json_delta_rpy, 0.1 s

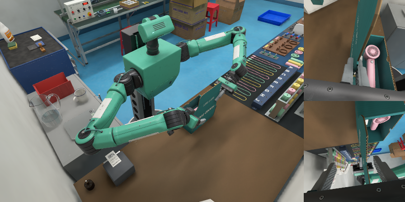R 503 -121 232, 0 82 -58, -100 -1 -1, 79. L 477 100 180, -5 -82 -57, -100 6 0, 6. Base. Camera 801 -633 931, -54 43 -72, 66 75 -5

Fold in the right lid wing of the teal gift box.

{"right": {"position": {"x": 16.8, "y": -6.2, "z": -6.9}, "grip": 0.80}, "left": {"grip": 0.00}}
